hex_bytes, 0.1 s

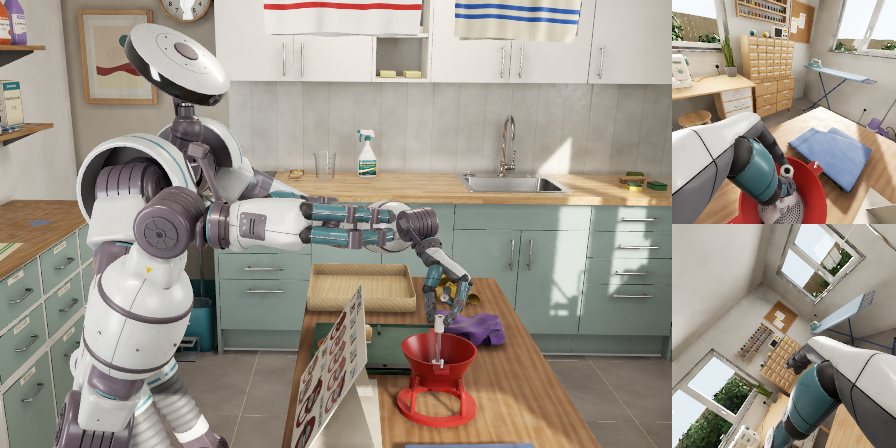R 26 219 880, 87 6 50, 50 -3 -87, 119, tips 21 -14 152, 30 130 154, 6 130 155. L 245 588 1391, -25 82 -52, -90 -1 43, 6, tips 22 -38 154, 24 -74 155, 9 -55 79. Base. Camera 1612, 0 26 97, 100 -1 0

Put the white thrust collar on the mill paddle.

8008008008008008000008008008008008008008008008007F2802817800800800FFF800800800800800800800800800800800800
